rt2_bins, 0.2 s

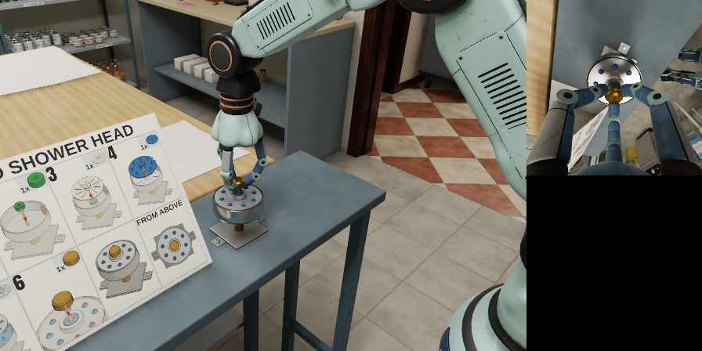R 437 -277 128, 0 0 -100, -66 75 0, 21, tips 0 -19 146, 15 9 146, -16 9 146. Base. Camera 351 447 590, 4 -85 -53, -100 -6 1

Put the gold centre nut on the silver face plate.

0 128 128 125 128 128 128 243 128 128 128 128 128 128 128 128 128 128 128 128
